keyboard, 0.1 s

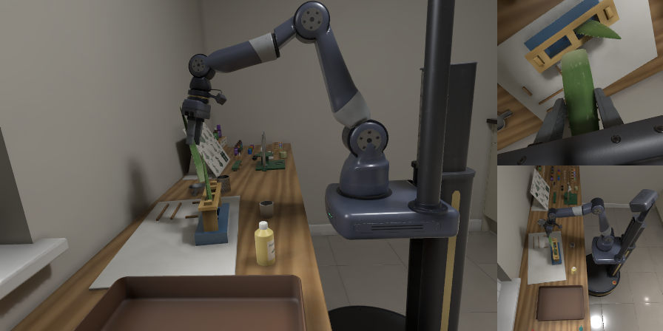R -184 129 915, -23 97 -12, -21 -16 -96, 41. Base. Camera 1233, -2 24 97, 100 8 0

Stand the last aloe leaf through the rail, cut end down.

> d9 r1 s1 i2 q2 j2 x1
